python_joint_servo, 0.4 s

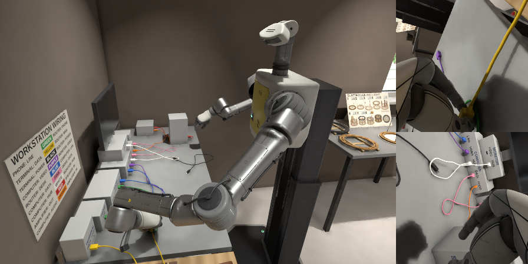R joints -41 60 -1 136 9 -42 6, 362 -497 142, 26 -46 -85, 87 50 0, 19, tips 15 26 134, 16 76 135, 7 47 80, -11 44 71. L joints 43 44 -52 70 111 -86 -151, 578 241 20, 18 -51 -84, 94 33 0, 0, tips 17 -39 134, 17 -62 135, 7 -48 72, -11 -44 63. Torso joints 789. Base. Camera 403 925 776, -2 -91 -42, -100 2 1
right.servo_j([-0.713, 1.040, -0.014, 2.377, 0.150, -0.739, 0.106])
right.gripper.move(0.019)
right.move_thumb(0.015, 0.026, 0.134)
right.move_index(0.016, 0.076, 0.135)
right.move_middle(0.007, 0.047, 0.080)
right.move_ring(-0.011, 0.044, 0.071)
left.servo_j([0.753, 0.769, -0.910, 1.226, 1.934, -1.502, -2.628])
left.gripper.move(0.000)
left.move_thumb(0.017, -0.039, 0.134)
left.move_index(0.017, -0.062, 0.135)
left.move_middle(0.007, -0.048, 0.072)
left.move_ring(-0.011, -0.044, 0.063)
torso.move(0.789)
base.move(0.000, 0.000, 0.000)

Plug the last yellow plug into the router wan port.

right.move_thumb(0.014, 0.027, 0.134)
right.move_index(0.016, 0.075, 0.135)
left.servo_j([0.761, 0.748, -0.884, 1.215, 1.932, -1.430, -2.523])
left.move_thumb(0.019, -0.056, 0.128)
left.move_index(0.020, -0.048, 0.130)
left.move_middle(0.007, -0.049, 0.068)
left.move_ring(-0.011, -0.046, 0.060)
